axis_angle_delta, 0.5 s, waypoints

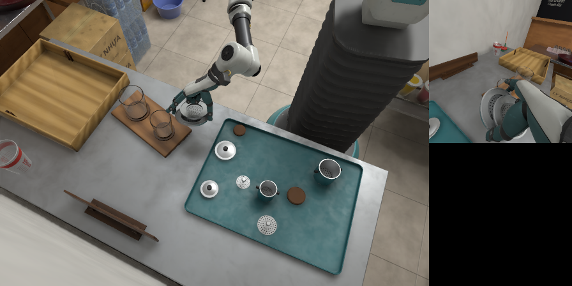R 419 -550 140, 47 1 -88, 7 -100 2, 96, tips 15 -2 125, 24 130 110, 4 115 125, -10 40 66, -22 39 60. Base. Camera 902 -380 943, -44 -10 -89, -21 98 0

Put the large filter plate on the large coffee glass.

position: -3.0 -9.6 1.5; rotation: -0.01 0.00 -1.00 22.5; gripper: 9.5; thumb: 0.0 0.6 0.1; index: 0.0 0.0 0.0; middle: 0.0 -0.6 0.2; ring: 0.0 0.0 0.0; little: 0.0 -0.1 0.0
base: 0.0 0.0 0.0
